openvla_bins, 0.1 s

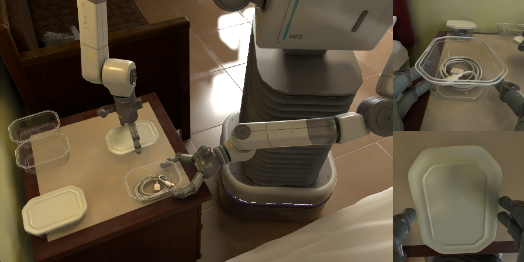R -204 10 1100, -1 68 73, -41 -67 62, 113, tips 0 -68 145, 12 62 146, -12 62 146. L -74 142 1030, -91 42 -8, -37 -68 63, 91, tips 0 57 145, 12 -54 146, -12 -48 146. Camera 1424, 1 -68 -73

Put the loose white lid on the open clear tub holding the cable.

134 131 114 128 128 128 198 128 128 128 128 128 128 128 128 128 128 128 128 128 128 128 155 128 128 128 128 128 128 128 128 128
